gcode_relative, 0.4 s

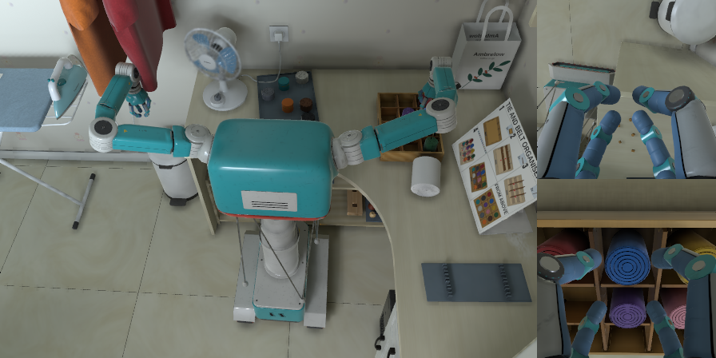R 442 -599 114, 1 0 -100, -72 69 -1, 60, tips 0 -37 123, 37 0 123, 0 37 124, -37 0 123. L 278 558 198, -1 1 -100, 60 80 0, 20, tips 0 17 123, 17 0 123, 0 -17 123, -17 0 123. Base. Camera -1026 -188 1621, 57 11 -81, 10 -99 -7

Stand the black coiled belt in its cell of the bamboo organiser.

T1 G91 G1 X0.3 Y-0.2 Z6.4 A0.0 B0.0 C0.0 S60.4
T2 G91 G1 X0.0 Y0.0 Z0.0 A0.0 B0.0 C0.0 S19.7
